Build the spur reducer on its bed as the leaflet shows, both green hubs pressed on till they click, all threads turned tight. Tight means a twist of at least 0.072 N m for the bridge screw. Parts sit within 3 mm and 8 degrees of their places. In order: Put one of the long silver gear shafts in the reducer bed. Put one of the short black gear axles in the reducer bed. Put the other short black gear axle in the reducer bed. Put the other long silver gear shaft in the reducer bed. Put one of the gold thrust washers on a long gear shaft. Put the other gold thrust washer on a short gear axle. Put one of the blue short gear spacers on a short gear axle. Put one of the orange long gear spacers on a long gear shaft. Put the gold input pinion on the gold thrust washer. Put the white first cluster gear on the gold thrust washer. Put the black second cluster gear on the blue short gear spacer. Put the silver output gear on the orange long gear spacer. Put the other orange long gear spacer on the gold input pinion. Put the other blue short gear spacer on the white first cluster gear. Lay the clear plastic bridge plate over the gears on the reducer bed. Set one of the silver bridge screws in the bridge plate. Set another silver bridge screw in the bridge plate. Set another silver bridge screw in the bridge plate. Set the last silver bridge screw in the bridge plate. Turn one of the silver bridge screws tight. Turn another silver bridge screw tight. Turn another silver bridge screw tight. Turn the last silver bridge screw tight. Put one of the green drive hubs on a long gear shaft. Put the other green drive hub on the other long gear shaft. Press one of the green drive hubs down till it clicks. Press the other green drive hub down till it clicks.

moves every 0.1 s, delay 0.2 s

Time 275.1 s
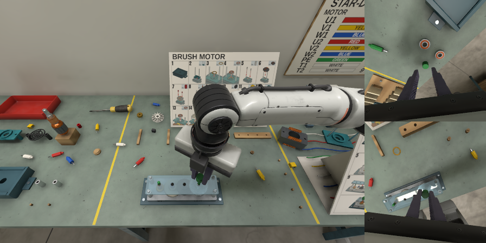C548 R507610291500600500587500450021e582547295 L304621283474593473571500430039e359536240 E500548

hold
R500503500 L500506498
R501506499 L499512496
R501507500 L499516497
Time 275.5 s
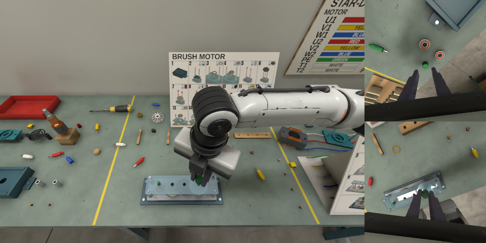C548 R507611291500600500587500450021e582547295 L304621283474593473571500430039e359536240 E500548

R500507501 L500517499
R500507501 L500513500
R500507500 L500508500
L500504500
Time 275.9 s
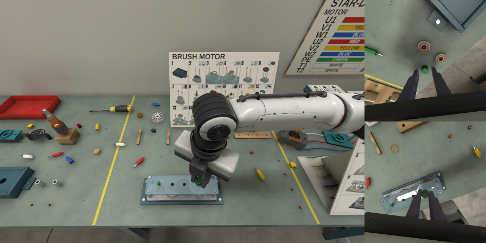C548 R507614291500600500587500450021e582549295 L304628282474593473571500430039e359538241 E500548

hold
hold
L500500500500500500462
hold
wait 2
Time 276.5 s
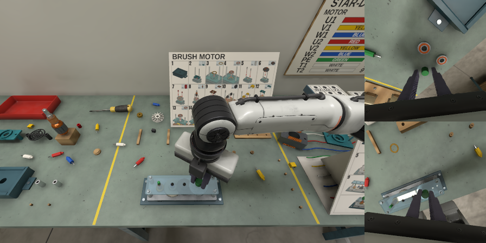C548 R507615291500600500587500450021e582550295 L304630282474593473571500430039e359538242 E500548

hold
hold
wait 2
R500502500500500500510
R500502500500500500509
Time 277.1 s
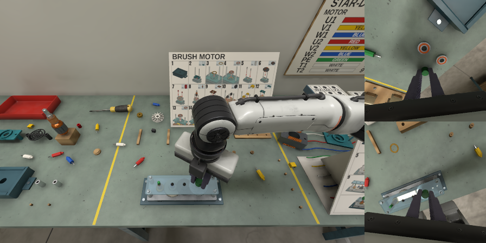C548 R507615291500600500587500450021e582550295 L304630282474593473571500430021e359538242 E500548

hold
hold
R500500500
hold
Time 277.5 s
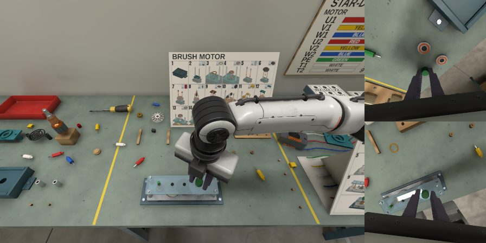C548 R507615291500600500587500450031e582550295 L304630282474593473571500430021e359538242 E500548

R500495500
R500486499
R500485499500500500470
hold
hold
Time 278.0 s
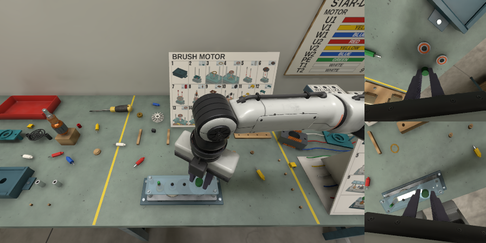C548 R507612291500600500587500450030e582549295 L304630282474593473571500430021e359538242 E500548

hold
R500501500
R500504500
R500506500
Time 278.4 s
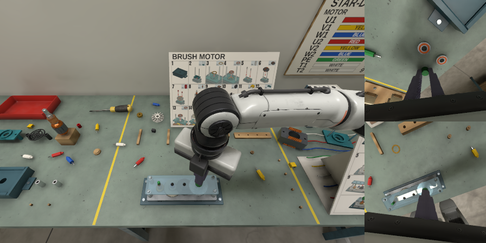C548 R507611291500600500587500450000e582548295 L304630282474593473571500430021e359538242 E500548

R500507500
R500507500
R501509500
R501511500
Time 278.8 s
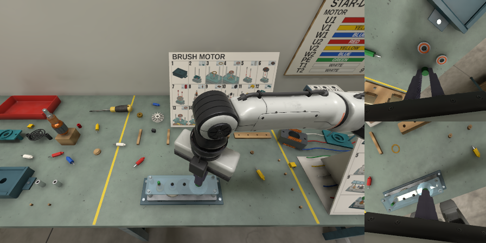C548 R507612291500600500587500450000e582549295 L304630282474593473571500430021e359538242 E500548

R501514500 L500500501
R501515500
hold
hold
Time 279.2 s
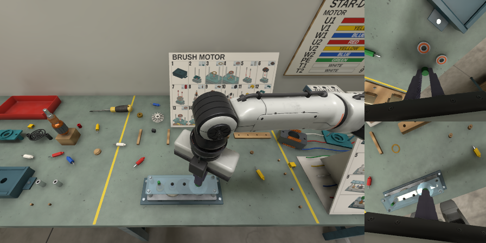C548 R507613291499600500587501450000e582549295 L304630282474593473571500430021e359538243 E500548

R502502500 L501486501
R505489501 L504472502
R521479505 L514465504
R539475509 L524465505
R553482513e550485474 L537471509
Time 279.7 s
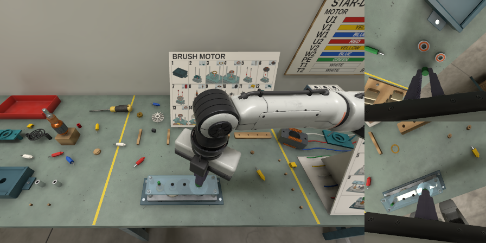C548 R508612291500600499587500450000e583548295 L304626282473593473571500429021e359537239 E500548

R560488515e552486466 L548480512
R563491515500500499500 L556489514
R564492515 L560495514
R564492515 L562498514
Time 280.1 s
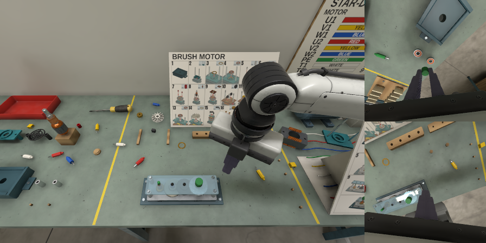C548 R526603295499600500587500450000e603542284 L317612286473593474571501429021e358536233 E500548

R562493515 L562499514e504494516
R551494512 L563500512e505493520
R537496509 L563500510e505493522
R519498505 L563500508e507493526
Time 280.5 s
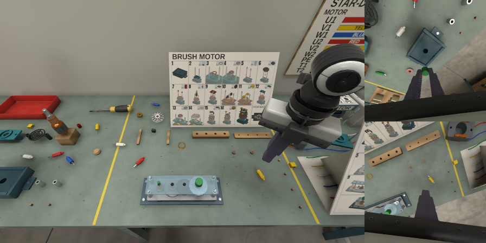C548 R557599303500600500587500450000e621540264 L346609293472592474571501429021e358535237 E500548

R506499502 L563499507
L563499506
L564500504
L564500502e518493537
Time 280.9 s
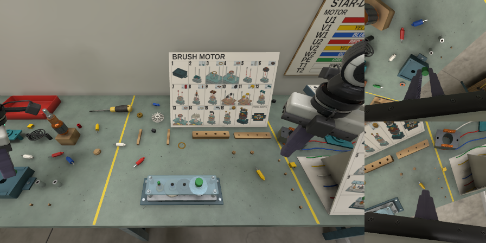C548 R567598305500600500587500450000e625539258 L373608297472592474571501429021e361532248 E500548

L564499501e521490537
L564499500
L564499500
L564499498
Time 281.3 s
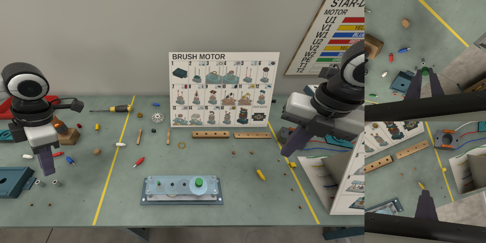C548 R567597305500600500587499450000e625538258 L401607298473592474571501429021e369528263 E500548

L563499497
L563499495e542496536
L563499494
L563499494
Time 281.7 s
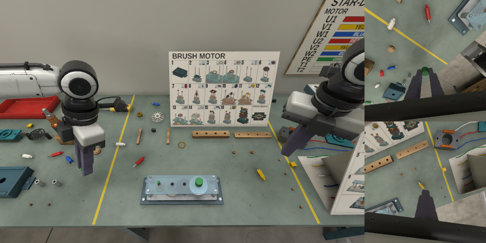C548 R567597305501600500587499450000e625538258 L426606297473592474571501429021e383526280 E500548

L563499493
L562499492e553501522
L559501492e552501517
L545506494
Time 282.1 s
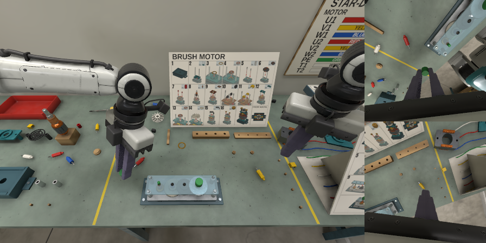C548 R567598305501600500587499450000e625539258 L457606294473592473571500429021e404527294 E500548

L528511495
L512509498
L503503500
hold
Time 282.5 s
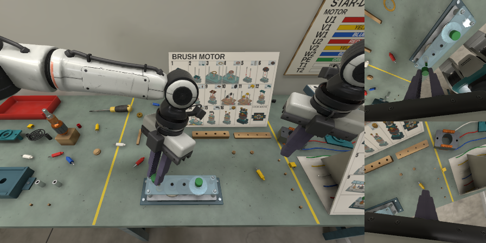C548 R567598305500600500587499450000e625539258 L477608291473592473571500430021e422529300 E500548

hold
L499503500
L499506500
L499507499
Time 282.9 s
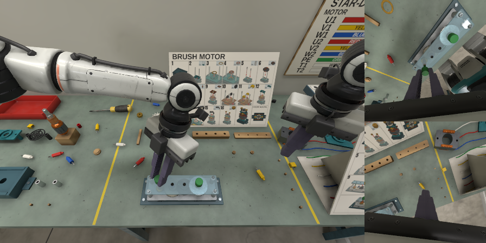C548 R567598305500600500587500450000e625539258 L478609291474593473571500430021e423529300 E500548

L500507500
L500507500
L500506500
L500504500
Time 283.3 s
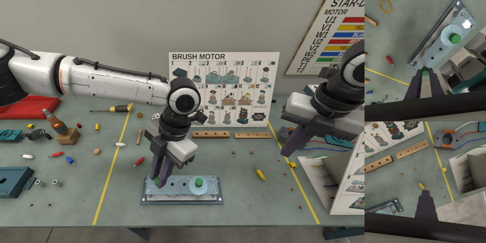C548 R567598305500600500587499450000e625539258 L477612291474593473571500430021e423531300 E500548

hold
hold
L500501500500500500510
hold
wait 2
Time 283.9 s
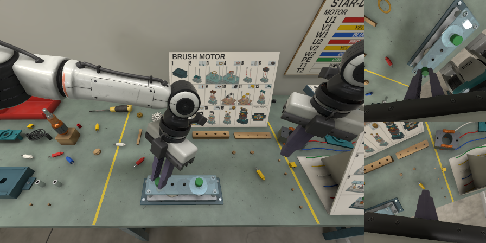C548 R567598305500600500587500450000e625539258 L477614291474593473571500430021e423532300 E500548

L500500500
hold
L500495500
L500488500501500499500
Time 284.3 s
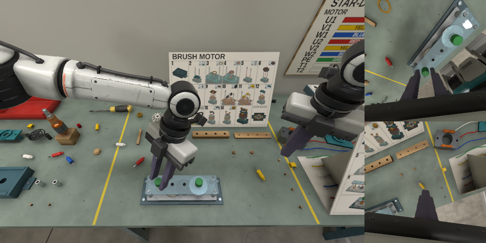C548 R567598305500600500587499450000e625539258 L477614291474593473571500430031e423532300 E500548

L501487501505500495500
L501493501510500490500
L501499501512500488500
L501502501513500487500
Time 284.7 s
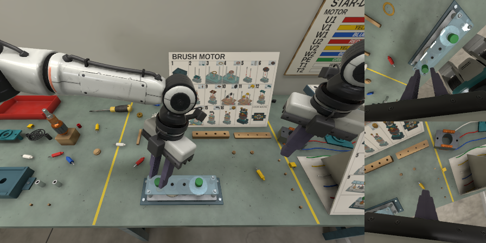C548 R567598305500600500587500450000e625539258 L478610291477594476571500430031e420529299 E500548

L501503500512500488500e473496491
L500502499509500491500
L500501500505500495500
L500500500502500498500
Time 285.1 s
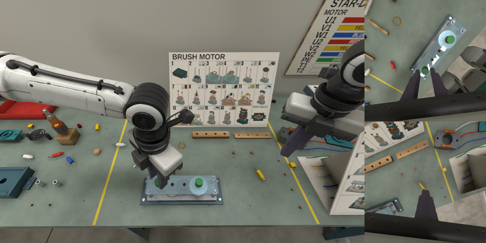C548 R567598305500600500587500450000e625539258 L478611291495600495571500429031e408527296 E500548

hold
L500500500
L500500500499500500469
hold
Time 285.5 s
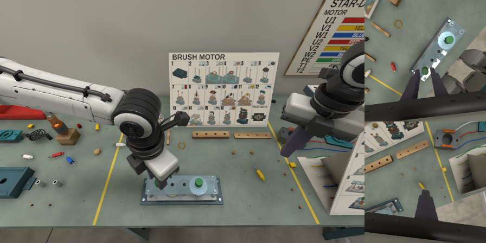C548 R567598305500600500587499450000e625539258 L478611291500600500571500429031e405527294 E500548

hold
hold
hold
hold
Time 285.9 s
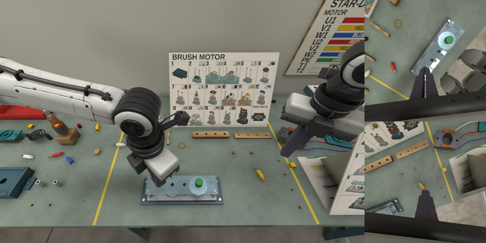C548 R567598305500600500587499450000e625539258 L478611291500600499571500429005e405527294 E500548

L500502500
L500505500
L500506500
L500506500
L499508500
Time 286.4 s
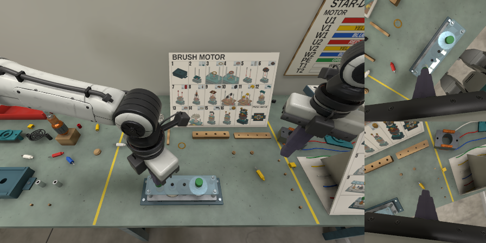C548 R567598305500600500587499450000e625539258 L478612291500600499571500429000e405528294 E500548

L499510500
L499513500
L499514500
L499516500
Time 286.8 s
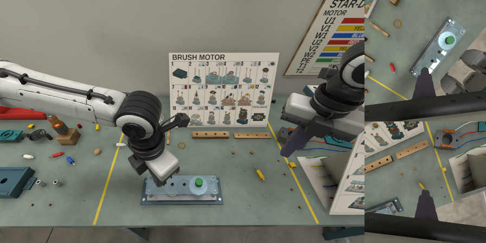C548 R567598305500600500587500450000e625539258 L478613292500600500571500429000e405529295 E500548

hold
hold
L498504500
L495492501500500500540
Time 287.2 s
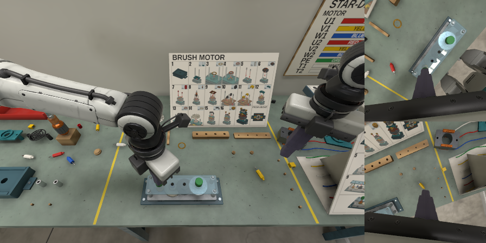C548 R567598305500600500587500450000e625539258 L478613292500600500571500429000e405529295 E500548

L482481504500500500540
L467475508500500499540e464484479
L453481512500500499540
L444488514500500500540
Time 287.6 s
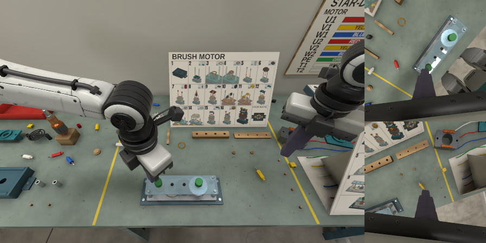C548 R567598305500600500587500450000e625539258 L475608292499600499571500429000e401526292 E500548

L440491516500500501540
L440492515500500501522
L440492515
L442492515e472502460
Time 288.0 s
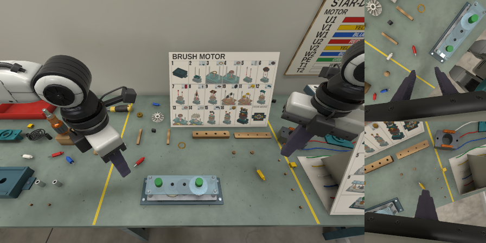C548 R567597305500600500587500450000e625538258 L452602298501600500571499429057e380525277 E500548

L452494513
L466496509
L482498505
hold
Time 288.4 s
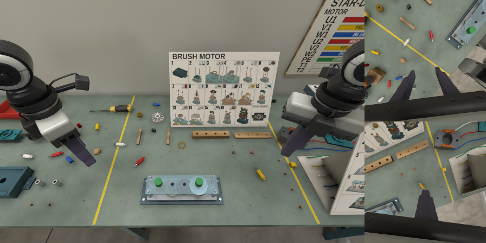C548 R567597305500600500587500450000e625538258 L427598304501600500571499429060e367526260 E500548

hold
hold
L500500500
hold
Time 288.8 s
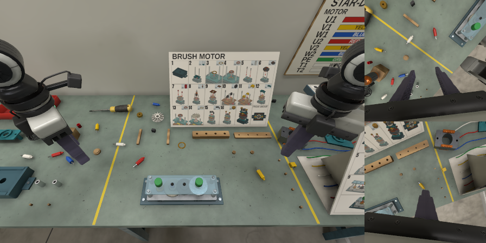C548 R567597305500600500587500450000e625538258 L423598305500600500571500429060e365527257 E500548

R500500500500500500540
R500500500500500500540
R500500500500500500540
R500500500500500500540
R500500500500500500540
R500500500500500500522
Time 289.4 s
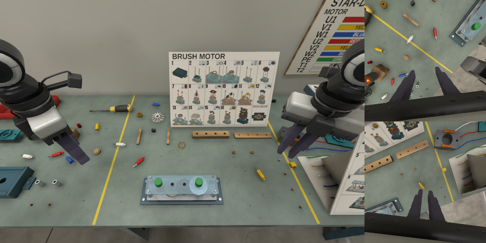C548 R567597305500600500587499450028e625538258 L423598305500600500571500429060e365527257 E500548

hold
hold
hold
hold
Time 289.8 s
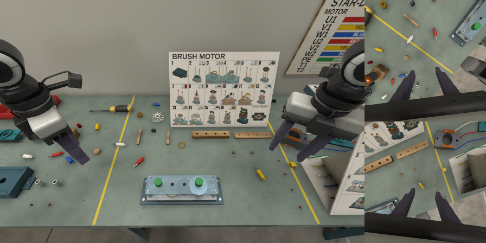C548 R567597305500600500587499450060e625538258 L423598305500600500571500429060e365527257 E500548

hold
hold
hold
hold
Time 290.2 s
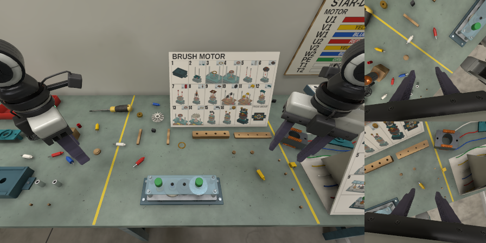C548 R567597305500600500587499450060e625538258 L423598305500600500571500429060e365527257 E500548

hold
hold
hold
hold
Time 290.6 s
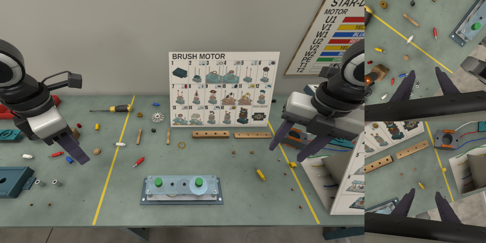C548 R567597305500600500587499450060e625538258 L423598305500600500571500429060e365527257 E500548

done
